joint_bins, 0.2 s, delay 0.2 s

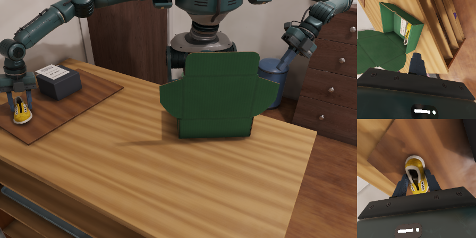R joints 79 73 -111 31 115 -63 -65, 357 -767 31, 9 -13 -99, -33 93 -15, 45. L joints 80 56 -80 107 -79 56 -132, 491 132 180, 22 -61 -76, 4 79 -62, 0. Torso joints 396. Base. Camera 1352 -383 653, -79 15 -59, 18 98 1

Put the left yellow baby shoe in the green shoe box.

128 128 128 128 128 128 128 88 128 128 128 128 128 128 128 0 128 128 128 128
